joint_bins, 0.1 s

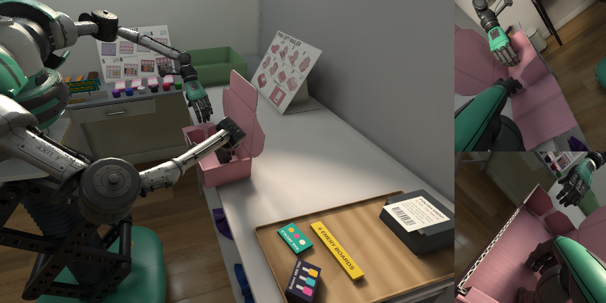R joints 55 30 -61 76 86 -61 -68, 524 -58 798, 14 2 -99, -7 100 1, 34, tips 15 22 124, 20 70 125, 4 71 125, -13 71 121, -27 74 109. L joints 89 61 -108 87 131 -50 -79, 482 242 837, 1 -4 -100, -14 99 -4, 96, tips 15 37 107, 21 -130 107, 3 -130 108, -12 -131 104, -31 -124 84. Torso joints 270. Base. Camera 364 -720 1346, 20 78 -59, 96 -27 -3

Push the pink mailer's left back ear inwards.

128 129 128 129 128 128 129 80 128 131 128 129 127 128 128 127 128 128 128 128 128 128 128 128 129 128 129 128 128 128 255 128 128 128 128 128 128 128 128 128 128 128 128 128 128 128 128 128 128 128
